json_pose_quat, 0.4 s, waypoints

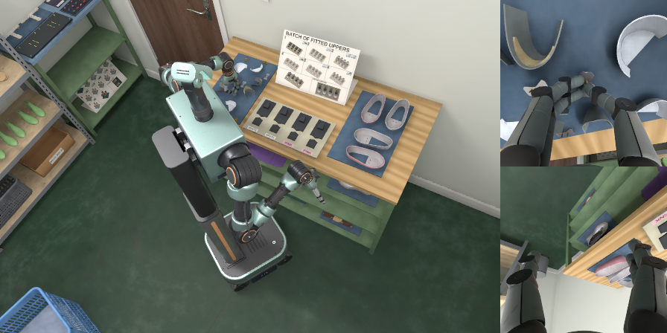R 362 -253 166, 37 0 -93, 26 96 10, 126, tips 0 -75 146, 12 74 147, -12 74 147. L 338 549 40, -1 0 -100, -98 -19 1, 0, tips 0 8 145, 12 -8 146, -12 -8 146. Base. Camera -83 -886 1726, 14 49 -86, 87 -48 -14
{"right": {"position": [0.362, -0.253, 0.166], "rotation": [0.185, 0.138, 0.973, 0.024], "gripper": 0.126, "thumb": [0.000, -0.075, 0.146], "index": [0.012, 0.074, 0.147], "middle": [-0.012, 0.074, 0.147]}, "left": {"position": [0.338, 0.549, 0.040], "rotation": [0.002, 0.770, -0.638, -0.002], "gripper": 0.000, "thumb": [0.000, 0.008, 0.145], "index": [0.012, -0.008, 0.146], "middle": [-0.012, -0.008, 0.146]}, "base": [0.000, 0.000, 0.000]}

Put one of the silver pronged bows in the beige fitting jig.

{"right": {"rotation": [0.188, 0.141, 0.971, 0.030]}, "left": {"position": [0.352, 0.478, 0.072], "rotation": [-0.003, 0.802, -0.598, -0.002], "gripper": 0.001, "thumb": [0.000, 0.003, 0.143], "index": [0.012, -0.004, 0.144], "middle": [-0.012, -0.004, 0.144]}}
